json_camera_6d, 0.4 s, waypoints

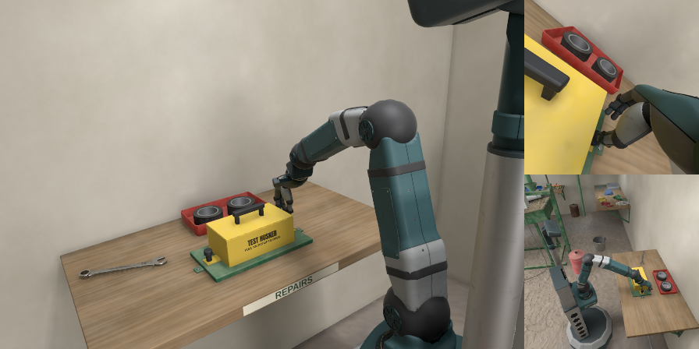R 73 114 1197, 7 94 33, -37 -28 89, 35, tips 16 22 125, 24 72 126, 6 72 126. Base. Camera 1434, -7 -94 -34
{"arm": {"position": [0.073, 0.114, 1.197], "rotation": [-0.927, 0.186, -0.326, -0.368, -0.282, 0.886], "gripper": 0.035, "thumb": [0.016, 0.022, 0.125], "index": [0.024, 0.072, 0.126], "middle": [0.006, 0.072, 0.126]}, "base": [0.000, 0.000, 0.000]}

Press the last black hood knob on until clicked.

{"arm": {"position": [0.081, 0.124, 1.176], "rotation": [-0.927, 0.186, -0.325, -0.368, -0.291, 0.883], "gripper": 0.036, "thumb": [0.016, 0.022, 0.125], "index": [0.024, 0.072, 0.126], "middle": [0.006, 0.072, 0.125]}, "base": [0.000, 0.000, 0.000]}
